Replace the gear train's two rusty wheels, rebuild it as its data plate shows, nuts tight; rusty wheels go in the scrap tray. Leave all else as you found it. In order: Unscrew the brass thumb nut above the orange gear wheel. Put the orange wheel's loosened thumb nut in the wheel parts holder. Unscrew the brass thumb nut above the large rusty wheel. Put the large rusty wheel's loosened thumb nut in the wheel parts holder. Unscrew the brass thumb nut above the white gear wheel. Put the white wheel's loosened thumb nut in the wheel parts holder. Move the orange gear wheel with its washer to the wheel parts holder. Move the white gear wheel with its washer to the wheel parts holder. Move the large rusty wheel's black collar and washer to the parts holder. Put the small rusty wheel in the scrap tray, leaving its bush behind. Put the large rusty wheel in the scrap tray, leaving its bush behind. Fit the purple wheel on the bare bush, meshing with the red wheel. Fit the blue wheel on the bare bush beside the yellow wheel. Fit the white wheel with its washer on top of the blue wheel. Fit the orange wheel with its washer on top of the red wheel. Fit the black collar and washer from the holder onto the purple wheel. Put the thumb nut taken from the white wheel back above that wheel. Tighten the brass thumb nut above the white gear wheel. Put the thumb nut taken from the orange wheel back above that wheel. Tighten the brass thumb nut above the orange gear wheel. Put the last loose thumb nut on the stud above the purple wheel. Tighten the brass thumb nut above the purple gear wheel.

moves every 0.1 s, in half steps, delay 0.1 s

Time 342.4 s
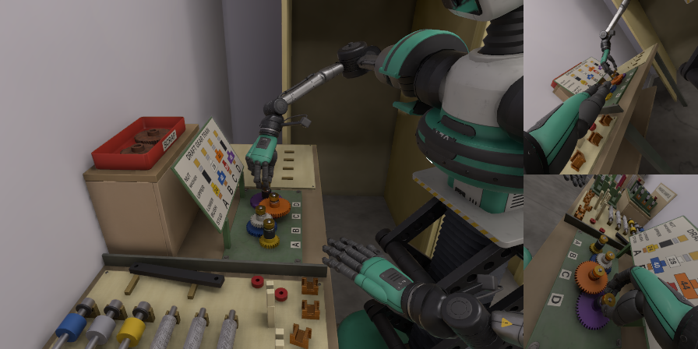C529 R497623459500600500450500413018t515530624i524563625m507565625r490542557l478541552e572547526 L542628362476588540546547425030t555396574i527356597m504347602r483355598l460378585e613552274

R498502502500574500500t501510497i499497499m499494498
R498502502500574500500t501508498i499498499
R496502502500576500500t500506498i499498499m500495498
R496502502500586500500t500507498m500494498
R496502504500598500500t500510497i499495499m500493497
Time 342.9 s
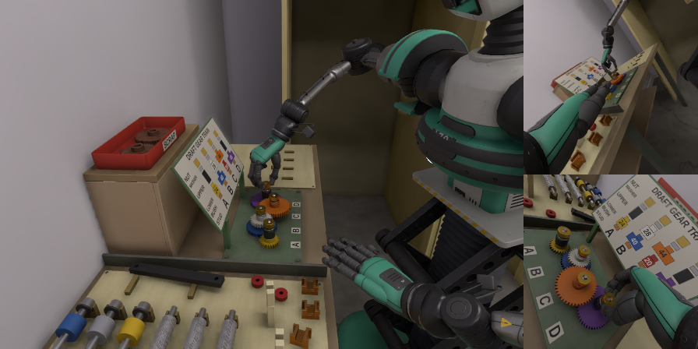C529 R498623459501600500409501459019t516530624i524564625m506566625r490543556l478542551e575546527 L542628362476588540546547425030t555396574i527356597m504347602r483355598l460378585e613552274

R496502504500610502500t501515496i499493499m499491497e436536477
R496502504500620502500t501518494i499492498m499489496
R496502504500626500500
R496502504500630498500t500517495i499494498m500491497
R498502504502630498500t500515496i499496499m500493498e403546427
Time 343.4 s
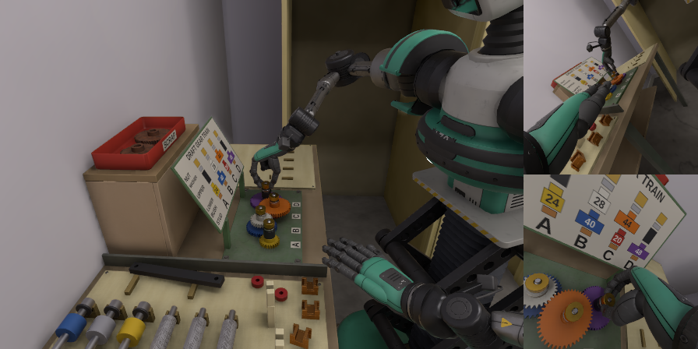C529 R497623458499600499413500549018t516530624i524562625m506564625r490543556l478542551e559555520 L542628362476588540546547425030t555396574i527356597m504347602r483355598l460378585e613552274

R498502504502630498500t500514496i499497499m500494498
R500502502502602498500t500508498i500498499m500497499
R500502502502554498500t501500500i501500500m499500500
R502502502500490498500t501499500i500501500m500501500e500492502
R502502502500430498500t501499500i500502500m500501500
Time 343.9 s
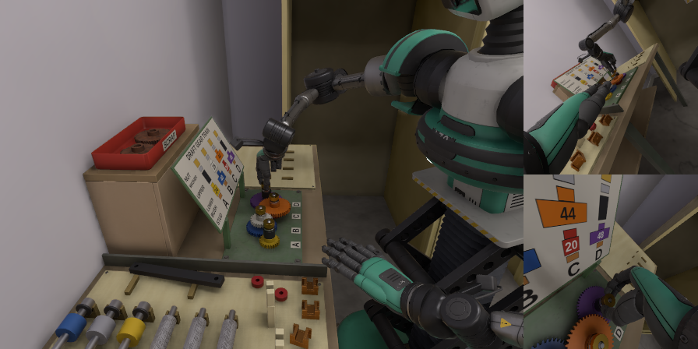C529 R496623459499600500484500599020t515528624i524562625m506564625r490543556l478542551e542564506 L542628362476588540546547425030t555396574i527356597m504347602r483355598l460378585e613552274

R502500502500390498500t500499500i500503500m500502500
R504500502502374498500t499498500i500503500m500503500
R504500502502370500500t499498499i500504500m500503499
R504500500500370500500t499498499m500503500
R502498500500374500500
